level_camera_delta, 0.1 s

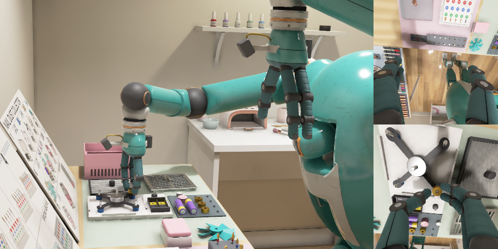R -120 436 1260, -1 100 1, -39 -1 92, 17, tips 0 -17 145, 12 17 146, -12 16 146. L 161 163 834, 0 100 0, -25 0 97, 126, tips 0 75 145, 12 -74 147, -12 -74 147. Base. Camera 481, 1 21 98, 100 -4 0

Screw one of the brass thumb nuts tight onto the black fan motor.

R500500501500445499499t500501499i500500500m500500500 L500500500 B500500500
